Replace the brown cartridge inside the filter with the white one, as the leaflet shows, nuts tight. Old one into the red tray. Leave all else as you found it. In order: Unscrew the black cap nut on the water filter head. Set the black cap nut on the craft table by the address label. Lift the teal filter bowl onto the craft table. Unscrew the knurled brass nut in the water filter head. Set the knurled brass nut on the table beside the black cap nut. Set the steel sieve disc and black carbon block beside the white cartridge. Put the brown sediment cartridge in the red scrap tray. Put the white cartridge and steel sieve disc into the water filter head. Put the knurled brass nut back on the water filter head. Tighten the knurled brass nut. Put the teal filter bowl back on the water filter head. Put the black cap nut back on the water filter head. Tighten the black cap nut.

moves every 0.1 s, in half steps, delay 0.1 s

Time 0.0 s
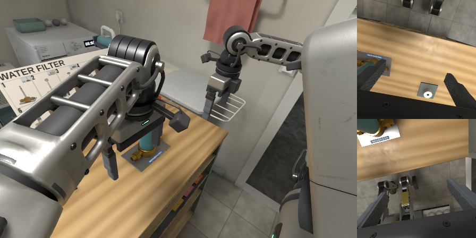C539 R542588369500600500560500580110e613542362 L489585312500600500440500420110e475542242

hold
R500496500 L500494500
R500482500e500482500 L500482500e500482500
R500464500e500464500 L500466500e500464500
R500452500e500454500 L500454500e500456500
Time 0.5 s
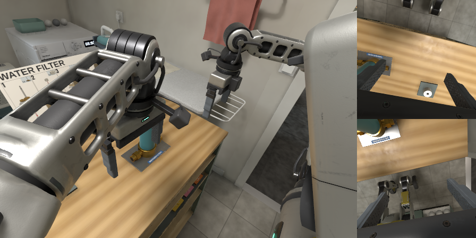C539 R542584369500600500560500580110e613539362 L489581312500600500440500420110e475538242

R500448500e498454498 L500446500e502454500
R500452500e500456498 L500450500e502456500
R500458500e500458500 L502458500e500458500
R500460500e500458500 L500460500e500458500
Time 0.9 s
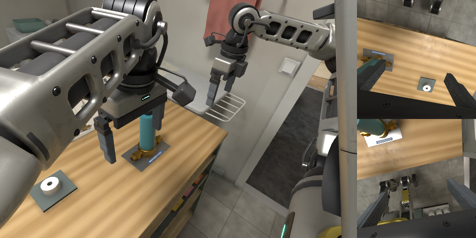C539 R542574369500600500560500580110e613529362 L489570312500600500440500420110e475529242

R500464500e500460502 L500464500e498460500
R500476500e502466502 L500476500e496466499
Re502484502
R500500500
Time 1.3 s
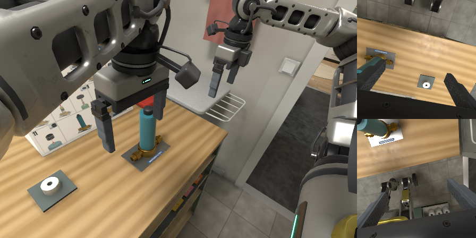C539 R542568369500600500560500580110e613522362 L489565312500600500440500420110e475522242

hold
hold
hold
B503500502
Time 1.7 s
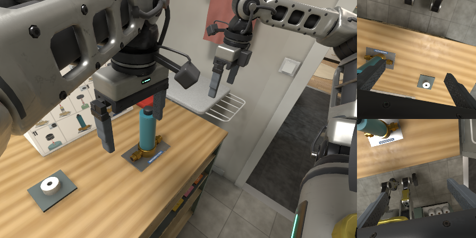C539 R542568369500600500560500580110e613522362 L489565312500600500440500420110e475522242

B513500510
B525500521
B532501526
B526501521
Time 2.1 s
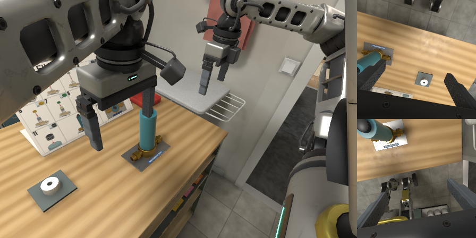C539 R528568373500600500556500583110e600522370 L479565313500600500444500417110e468522243

B512500509
hold
hold
hold
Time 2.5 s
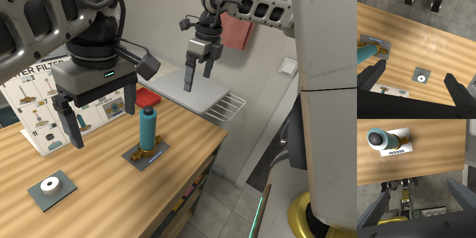C539 R525568374500600500555500584110e596522372 L476565313500600500445500416110e466522243

hold
hold
hold
hold
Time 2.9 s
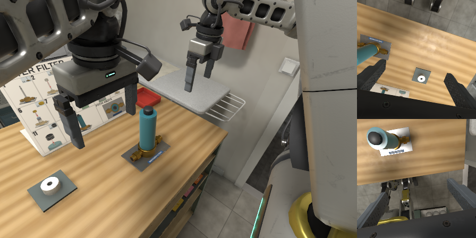C539 R524568374500600500555500584110e596522372 L475565313500600500446500416110e466522243

hold
R517518507500506500474 L499518514494480487474
R540538515500514500500 L501538531487458473500
R562560530500524500500 L502554547485442461500
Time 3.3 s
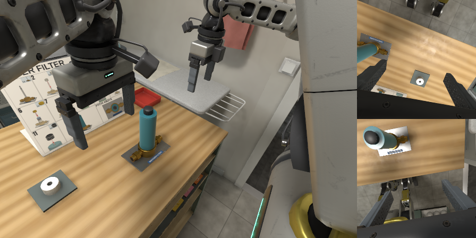C539 R528572375500600500559500581084e600526373 L475569316510599496459501409084e466525247

R579576535500532500500 L504560558486432453500
R585580534500532500500 L503560560493428450500
R581576533500530500500 L501556559498430453500e475560514
R559558523500522498500 L498542546503448464500e480542500
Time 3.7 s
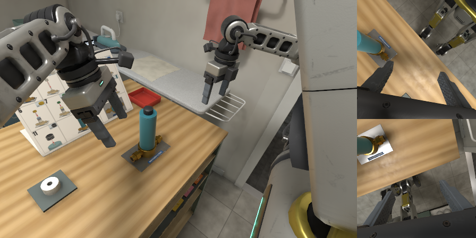C539 R546589383499600500576501565084e616549378 L476582329545589505510500400084e461539255

R534536512500514498500 L497524528504470478500e485526495
R523520508500510498500 L499514518504480487500
R521518508500508498500 L499512516504482489500
R521520510500506498500e500562500 L499512518506484489500e493510495
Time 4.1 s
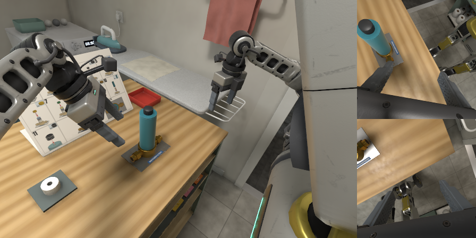C539 R552595385500600500581500559084e618567380 L475586334555582516529500404084e458544254

R521520510500508500500e505546495 L499514516506484489500e490516490
R521520508500508500500e514526490 L499514516504482491500e488520490
R521520508500508498500e516518489 L499514516504482489500e489516494
R525524511500516498500e519524485 L498518524507476485500e486524485
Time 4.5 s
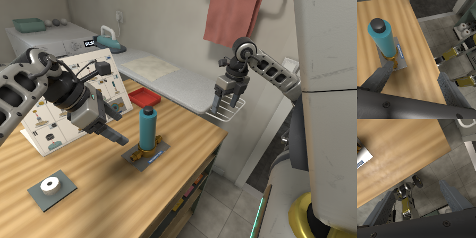C539 R556599387500600500584500554084e621575378 L475589338558577526541500409084e456547252

R538542517500538500500e529542473 L493536548517454473500e475544469
R541550520500564500478e536536468 L488548565525438464500e469562458
R514530513500586500500e519502485 L487546561526438466500
R479502502500600498500e494470511 L488534545525452476500
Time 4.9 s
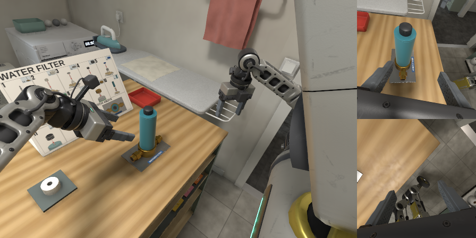C539 R562608391500600500599500512062e626581373 L473598349557557560573500431084e451558245

R453482491500608498500e475446528 L492518523514474488500
R440472485500612500500
R432464484500612500500
R430462483500612500500 L500500500500500500500
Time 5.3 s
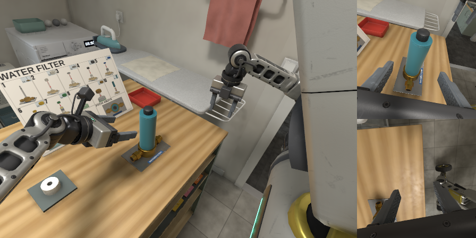C539 R550602388501600500577500436062e618567379 L472600352552550569580500440084e450562243

R428464481500612500500
R428466481500614502500
R430466483500614502500
R430468483500612500500
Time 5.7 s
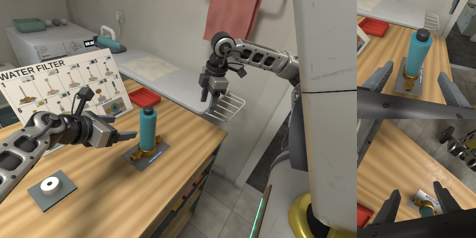C539 R535594384500600500503500400062e606550383 L472600352552550569580500440084e450562243

R428472483500612500500
R428474481502612500500e434442496
R430476481502612500500e434450492
R430480483500612502500e433452486
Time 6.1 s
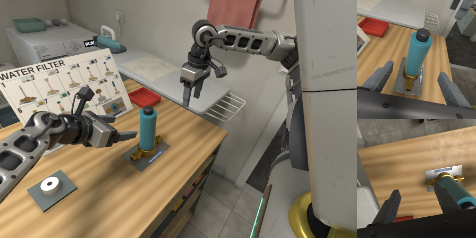C539 R519589380501600500428501430062e591537382 L472600352552550569580500440084e450562243

R430482483500612502500e432456484
R430486483500612500500e430466483
R428492481500612500500e429470479
R428496483500612500500e430470473
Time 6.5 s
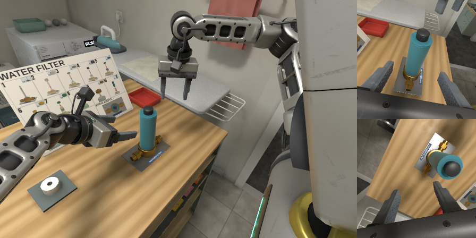C539 R504586376501600500400501507062e575529378 L472600352552550569580500440084e450562243

R430502483502612500500e431484479
R434508484502606500500e436498484
R446512486500588502500e448502486
R461512491500564502500e464514497
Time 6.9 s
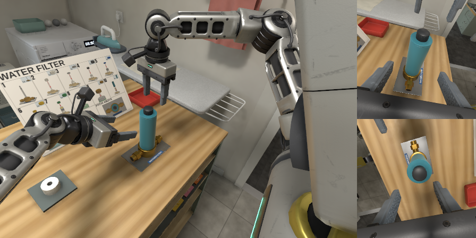C539 R490587373500600500433500574062e561527373 L472600352552550569580500440084e450562243

R481506494500532500500e483516505
hold
hold
hold
